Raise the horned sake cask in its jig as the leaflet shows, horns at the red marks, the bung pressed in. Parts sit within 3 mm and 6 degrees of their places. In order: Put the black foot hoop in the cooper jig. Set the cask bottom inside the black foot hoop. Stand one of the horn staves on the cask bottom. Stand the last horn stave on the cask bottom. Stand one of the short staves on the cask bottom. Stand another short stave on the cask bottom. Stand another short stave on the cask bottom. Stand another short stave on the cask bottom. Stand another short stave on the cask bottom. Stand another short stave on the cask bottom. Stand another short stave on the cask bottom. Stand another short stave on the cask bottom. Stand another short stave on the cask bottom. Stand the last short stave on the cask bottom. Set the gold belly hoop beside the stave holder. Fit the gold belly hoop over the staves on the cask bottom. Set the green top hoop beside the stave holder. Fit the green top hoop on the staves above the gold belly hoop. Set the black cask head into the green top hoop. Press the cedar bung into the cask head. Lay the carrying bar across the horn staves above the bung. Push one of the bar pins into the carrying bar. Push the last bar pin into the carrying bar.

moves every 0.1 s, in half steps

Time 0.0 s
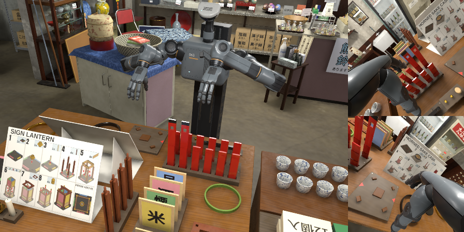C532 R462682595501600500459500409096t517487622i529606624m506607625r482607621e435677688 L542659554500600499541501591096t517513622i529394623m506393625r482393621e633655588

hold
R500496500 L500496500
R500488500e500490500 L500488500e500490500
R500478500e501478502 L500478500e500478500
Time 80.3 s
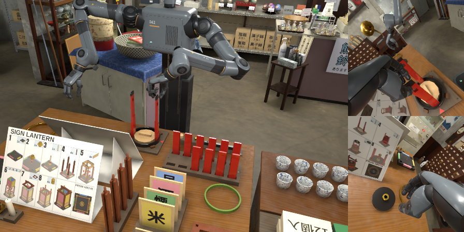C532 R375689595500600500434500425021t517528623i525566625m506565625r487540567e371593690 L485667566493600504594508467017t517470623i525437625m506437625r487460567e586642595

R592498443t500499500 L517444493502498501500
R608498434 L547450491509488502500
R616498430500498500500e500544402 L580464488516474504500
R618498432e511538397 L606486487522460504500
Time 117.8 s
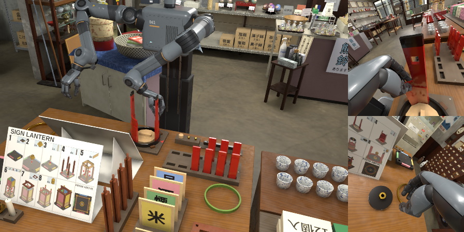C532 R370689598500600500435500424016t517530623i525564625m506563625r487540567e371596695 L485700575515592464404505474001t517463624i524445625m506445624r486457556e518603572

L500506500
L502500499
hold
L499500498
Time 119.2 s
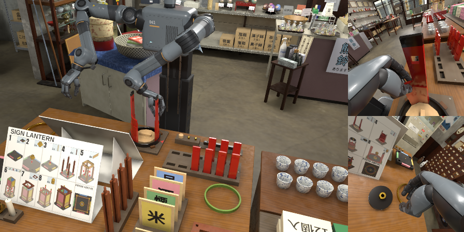C532 R370689598500600500435500424016t517530623i525564625m506563625r487540567e371596695 L485700575514592464404505474008t516466624i525442625m506442625r486457556e518603572

Lt501505500m500494500r500501505
Lt500503500i500496500r500501505
Lr500501505
Lr500501505
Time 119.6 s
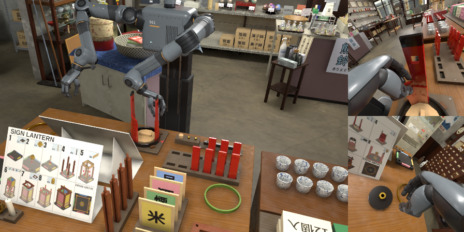C532 R370689598500600500435500424016t517530623i525564625m506563625r487540567e371596695 L485700575514592464404505474017t517470624i525437625m506437625r487459562e518603572

Lr500501505
hold
hold
L499490504
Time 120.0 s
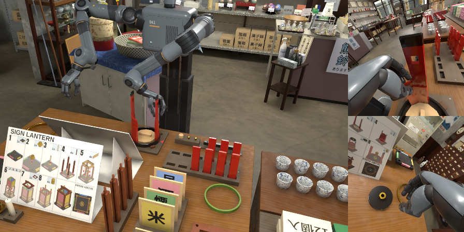C532 R370689598500600500435500424016t517530623i525564625m506563625r487540567e371596695 L485699575515592464404505474017t517470624i525437625m506437625r487460567e518603572

L498478509
L497458518
L499440525500496500500t500501500i500498500m500498500
L509428531500476500500t500503500i500497500m500497500
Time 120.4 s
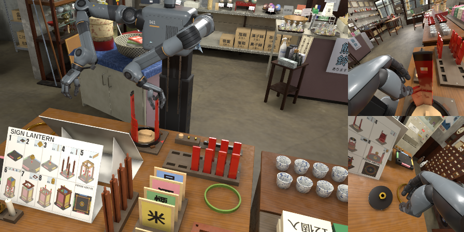C532 R370689598500600500435500424016t517530623i525564625m506563625r487540567e371596695 L484689579515592465404505471018t517470624i525436625m506436625r487460567e520598571

L520424534501456498500e529460494
L524430527501440496500e533466493
L526440518500432494500e543472492
L524450506498428494500e543480492
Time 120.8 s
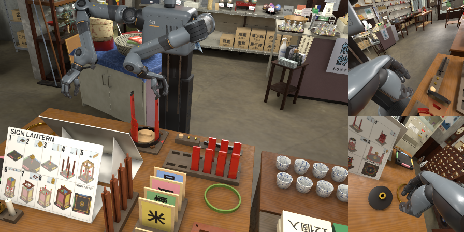C532 R370689598500600500435500424016t517530623i525564625m506563625r487540567e372596696 L490675585531592475426506433023t517473624i525434625m506434625r487460567e528590570

L522460498496428495500e550480494
L520466490494428493500
L519472486492428494500
L516476483491430496500
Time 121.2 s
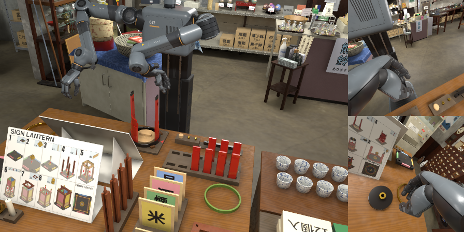C532 R370689598500600500435500424016t517530623i525564625m506563625r487540567e372597696 L495667583543590490472503404023t517473624i525434625m506434625r487460567e539586569

L517478479489432497500e561478504
L518480474487432497500e560472508
L517484472485432498500e563474511
L515486473481432499500e569476516
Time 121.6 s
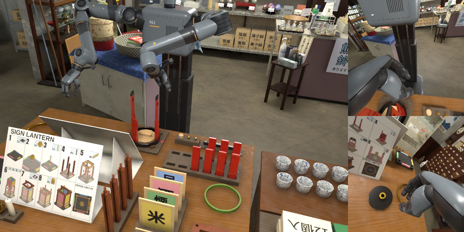C532 R370689598500600500435500424016t517530623i525564625m506563625r487540567e371596695 L498663578546589504523493403023t517473624i525434625m506434625r487460567e552581570

L517486470479432500500e570476520
L518488466480434502500e572474526
L517490464478436502500e571476530
L516492462476436503500e570478535
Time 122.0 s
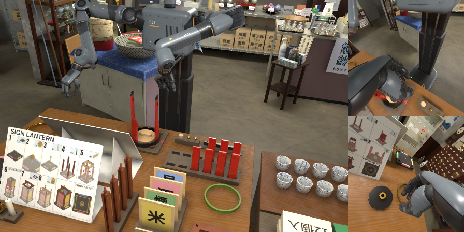C532 R370689598500600500435500424016t517530623i525564625m506563625r487540567e371596695 L502661571541591511566479428023t517473624i525434625m506434625r487460567e567576575

L518494460474436503500e567478538
L519496457472436504500e563482541
L519498455470436504500e560484544
L520502451468438505500
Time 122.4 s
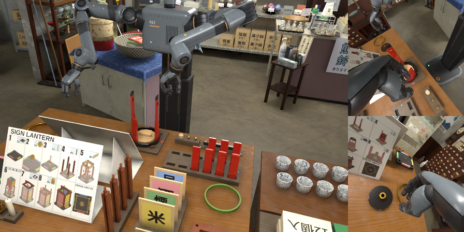C532 R370689598500600500435500424016t517530623i525564625m506563625r487540567e371597695 L505661561533594509592471473023t517473624i525434625m506434625r487460567e581572584

L520504447466438505500
L523508442467438507500
L524512437467440509500
L526516428466440512500
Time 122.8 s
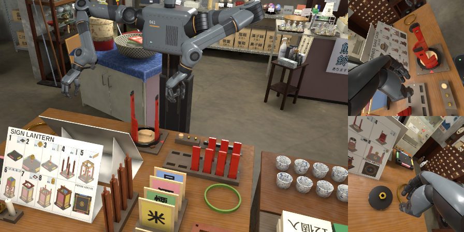C532 R370689598500600500435500424016t517530623i525564625m506563625r487540567e371596695 L510663548524597500594476524023t517473624i525434625m506434625r487460567e591573592

L529522424468440513500
L533530416471440516500
L539540408474438520500
L546552404479438520500
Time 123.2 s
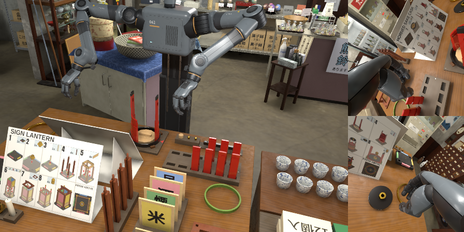C532 R370689598500600500435500424016t517530623i525564625m506563625r487540567e371596695 L517669529514599490574496567023t517473624i525434625m506434625r487460567e596579594

L550562405484438519500
L554572410490438515500
L557578420494442510500
L548578441497454505500
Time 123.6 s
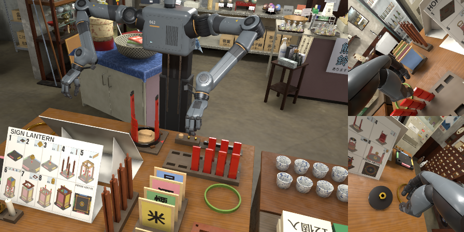C532 R370689598500600500435500424016t517530623i525564625m506563625r487540567e371596695 L528685511508599490539506592023t517473624i525434625m506434625r487460567e594589588

L537572461498466501500
L519554480498480499500
L507534494
L502516499
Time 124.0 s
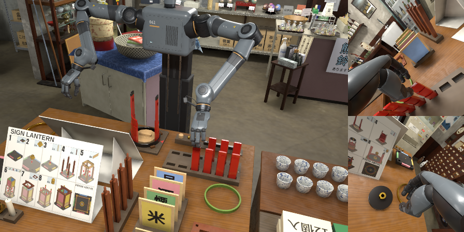C532 R370689598500600500435500424016t517530623i525564625m506563625r487540567e371596695 L531695507509599490527507596023t517473624i525434625m506434625r487460567e591597584

hold
hold
hold
L500506500
L498512501
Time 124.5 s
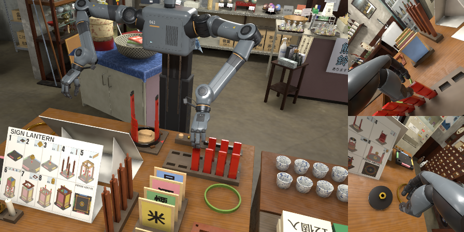C532 R370689598500600500435500424016t517530623i525564625m506563625r487540567e371596695 L532696507510599490527507596023t517473624i525434625m506434625r487460567e590598584

L499518502
L499524502500502500500
L499522502
L498514501
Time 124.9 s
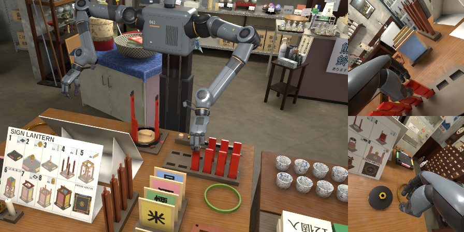C532 R370689598500600500435500424016t517530623i525564625m506563625r487540567e371596695 L531700507510599490528507596023t517473624i525434625m506434625r487460567e590601583

L500508500
L500502500
hold
Lt500495500i500504500m500504500
Lt500493500i499507500m500506500
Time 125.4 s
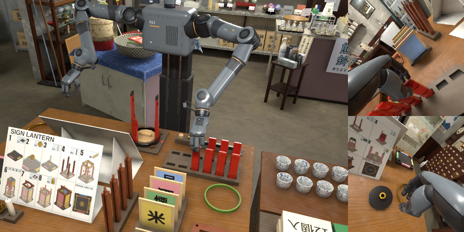C532 R370689598500600500435500424016t517530623i525564625m506563625r487540567e371596695 L531701507510599490528507596019t517471624i525435625m506435625r487460567e589601583

Lt500493500
Lt500494499i499507499m500506499
Lt500494499i499507499m500506499
Lt500495500i499506500m500505500
